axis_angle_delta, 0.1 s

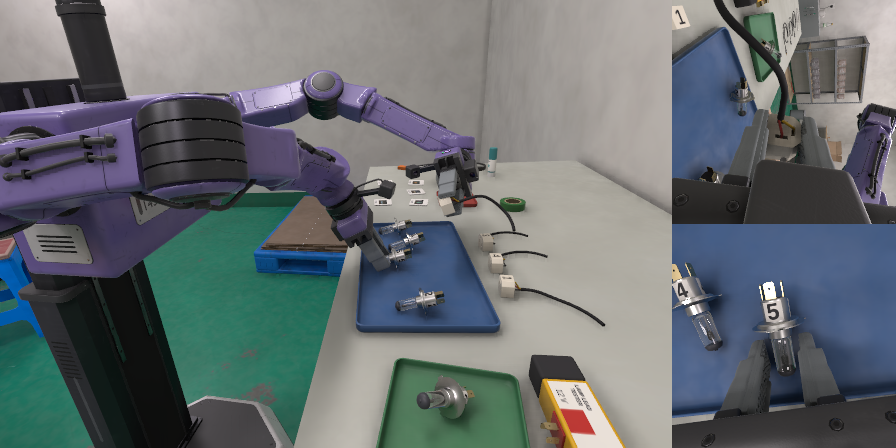R 491 96 23, 45 14 -88, 11 -99 -11, 28. L 618 100 142, -11 -97 -22, -33 -17 93, 29. Camera 571 -573 382, -22 90 -38, 97 21 -7

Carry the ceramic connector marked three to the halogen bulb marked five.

right position: 0.0 0.0 0.0; gripper: 0.2
left position: 0.0 0.0 0.0; gripper: 0.1
